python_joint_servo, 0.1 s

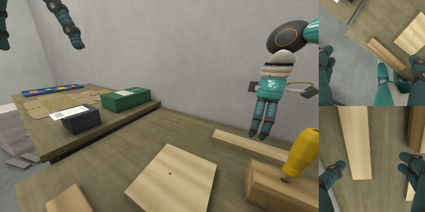R joints 73 65 -65 89 85 -84 -104, 507 -304 879, 0 -1 -100, -81 59 -1, 93, tips 0 -56 146, 12 54 147, -12 54 147. L joints 90 68 -51 106 -77 108 -29, 430 221 1100, 0 0 -100, 0 -100 0, 126, tips 0 75 145, 12 -74 147, -12 -74 147. Torso joints 476. Base. Head 0 22. Camera 200 0 1067, 93 0 -37, 0 -100 0
right.servo_j([1.267, 1.131, -1.133, 1.555, 1.477, -1.460, -1.821])
right.gripper.move(0.093)
right.move_thumb(0.000, -0.056, 0.146)
right.move_index(0.012, 0.054, 0.147)
right.move_middle(-0.012, 0.054, 0.147)
left.servo_j([1.577, 1.182, -0.888, 1.846, -1.348, 1.878, -0.504])
left.gripper.move(0.126)
left.move_thumb(0.000, 0.075, 0.145)
left.move_index(0.012, -0.074, 0.147)
left.move_middle(-0.012, -0.074, 0.147)
torso.move(0.476)
base.move(0.000, 0.000, 0.000)
head.move(0.000, 0.385)

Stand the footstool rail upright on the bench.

right.servo_j([1.243, 1.089, -1.143, 1.447, 1.456, -1.423, -1.895])
right.gripper.move(0.094)
right.move_thumb(0.000, -0.056, 0.145)
right.move_index(0.012, 0.055, 0.147)
right.move_middle(-0.012, 0.055, 0.147)
